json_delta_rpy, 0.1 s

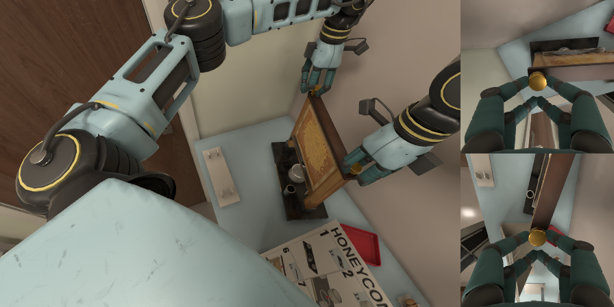R 414 -46 1180, 0 0 -100, 87 -50 0, 20, tips 17 -17 129, 19 18 131, -19 5 130, -19 -5 130. L 598 159 1180, 1 0 -100, -78 -63 0, 20, tips 20 18 129, 19 -18 130, -19 -5 130, -19 5 130. Base. Camera 109 46 1518, 42 35 -84, 65 -76 0

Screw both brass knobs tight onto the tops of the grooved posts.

{"right": {"grip": 0.04}, "left": {"position": {"x": -0.3, "y": -0.3, "z": 0.1}, "rotation": {"roll": -0.2, "pitch": -0.1, "yaw": 0.1}, "grip": 0.04}}
